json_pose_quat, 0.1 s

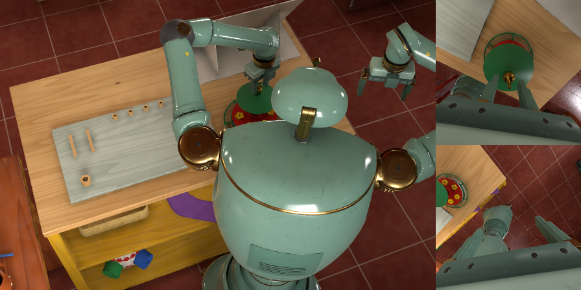R 340 -233 1170, 0 -1 -100, 0 -100 1, 110. L 469 104 982, 0 1 -100, 71 -70 0, 40. Camera -683 128 2393, 54 5 -84, 12 -99 2
{"right": {"position": [0.340, -0.233, 1.170], "rotation": [0.003, 1.000, -0.001, 0.001], "gripper": 0.110}, "left": {"position": [0.469, 0.104, 0.982], "rotation": [0.003, -0.922, -0.388, -0.001], "gripper": 0.040}}

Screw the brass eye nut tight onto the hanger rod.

{"left": {"position": [0.469, 0.104, 0.983]}}
